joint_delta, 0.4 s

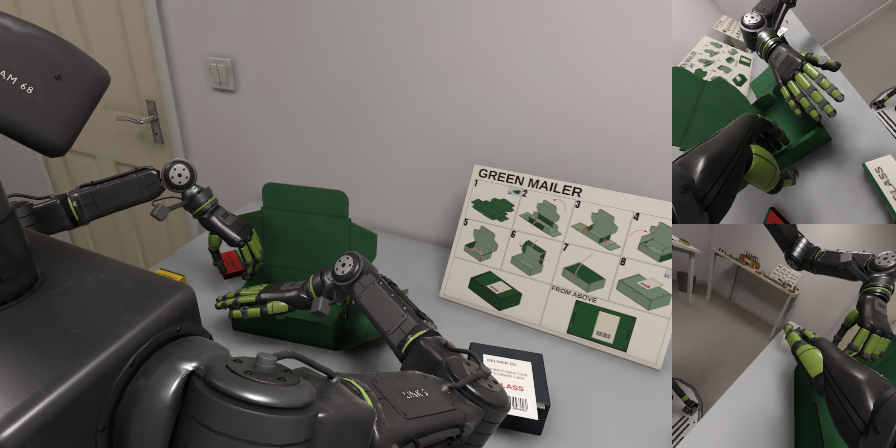R joints 54 25 -68 86 108 -62 -52, 398 44 871, -26 29 -92, -9 94 32, 30, tips 55 104 74, 27 144 97, 4 153 102, -18 145 97, -40 123 85. L joints 61 47 -60 90 96 -71 -45, 495 177 917, -1 1 -100, -19 98 1, 38, tips 15 -21 124, 21 -73 125, 4 -74 126, -12 -74 122, -28 -75 109. Torso joints 425. Base. Camera -121 -380 1488, 77 40 -50, 45 -89 -1

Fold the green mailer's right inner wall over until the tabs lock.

R514600576470587422410501t500500500i500500500m500500500r500500500l500499501 L501464466482480534512501t500500500i500500499m500499500r500500500l500501500 B500500500
